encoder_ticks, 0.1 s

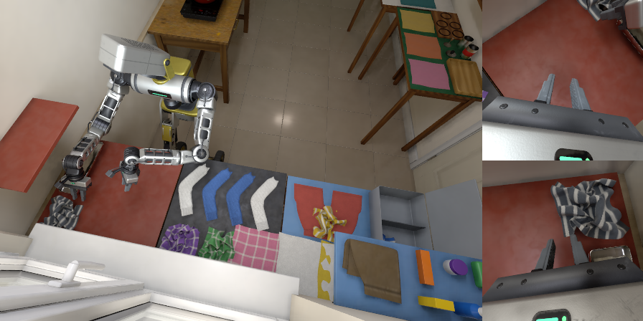R joints 46 23 -22 79 22 -83 6, 641 -276 852, 57 -6 -82, 10 -98 15, 30. L joints 67 9 -58 87 49 -86 16, 544 -44 922, 42 -32 -85, -70 -71 -9, 31. Torso joints 339. Base. Camera 781 557 1980, -43 -9 -90, -24 97 2
2572,2305,1799,2942,2293,1107,2118,30,2810,2155,1393,3038,2603,1069,2229,31,339,0,0,2048

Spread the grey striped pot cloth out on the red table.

2602,2295,1807,2870,2322,1113,2092,26,2810,2156,1393,3038,2603,1070,2229,31,339,0,0,2048
